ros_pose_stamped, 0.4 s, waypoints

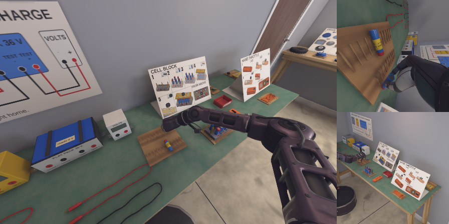R 494 88 50, 48 41 -78, -65 76 0, 7, tips 13 24 104, 13 52 106, 5 36 60, -8 34 53, -18 33 48. Base. Camera 132 12 526, 70 12 -70, 17 -99 0
pose: {position: {x: 0.4944, y: 0.0884, z: 0.0500}, orientation: {x: -0.325, y: 0.885, z: 0.115, w: 0.313}}
gripper: {position: 0.0071}
thumb: {thumb_x: 0.0126, thumb_y: 0.0242, thumb_z: 0.1045}
index: {index_x: 0.0128, index_y: 0.0515, index_z: 0.1060}
middle: {middle_x: 0.0054, middle_y: 0.0364, middle_z: 0.0603}
ring: {ring_x: -0.0080, ring_y: 0.0338, ring_z: 0.0532}
little: {little_x: -0.0182, little_y: 0.0334, little_z: 0.0479}
base: {forward: 0.0000, left: 0.0000, turn_left: 0.000}

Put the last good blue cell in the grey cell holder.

pose: {position: {x: 0.5049, y: 0.0976, z: 0.0605}, orientation: {x: -0.324, y: 0.885, z: 0.116, w: 0.313}}
gripper: {position: 0.0000}
thumb: {thumb_x: 0.0126, thumb_y: 0.0268, thumb_z: 0.1044}
index: {index_x: 0.0130, index_y: 0.0472, index_z: 0.1046}
middle: {middle_x: 0.0053, middle_y: 0.0363, middle_z: 0.0607}
ring: {ring_x: -0.0081, ring_y: 0.0338, ring_z: 0.0536}
little: {little_x: -0.0181, little_y: 0.0334, little_z: 0.0478}
base: {forward: 0.0001, left: 0.0001, turn_left: 0.000}
